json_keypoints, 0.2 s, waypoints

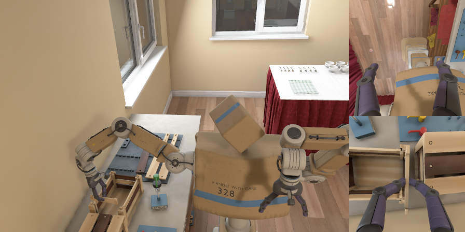R 39 -671 199, 9 25 -96, 99 -10 7, 0, tips 0 -8 145, 0 8 146. L 251 132 438, 0 0 -100, 0 -100 0, 126, tips 0 75 146, 0 -74 147. Base. Camera 1016 -81 1271, -85 -17 -50, -16 98 -6
{"right": {"points": [27.5, -700.1, 314.5, 28.8, -669.6, 198.1, 48.7, -671.7, 199.5], "thumb": [0.0, -8.4, 145.2], "index": [0.0, 8.3, 145.9]}, "left": {"points": [251.1, 131.7, 558.4, 250.9, 58.8, 438.3, 250.7, 204.9, 438.4], "thumb": [0.0, 74.6, 146.0], "index": [0.0, -74.0, 146.6]}, "base": [0.0, 0.0, 0.000]}

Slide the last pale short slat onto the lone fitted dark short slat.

{"right": {"points": [23.0, -697.9, 305.0, 24.4, -667.4, 188.6, 44.2, -669.4, 190.0], "thumb": [0.0, 18.5, 129.0], "index": [0.0, -30.7, 117.0]}, "left": {"points": [250.9, 131.9, 558.5, 250.6, 58.9, 438.5, 250.5, 205.0, 438.5]}, "base": [0.1, 0.0, 0.000]}
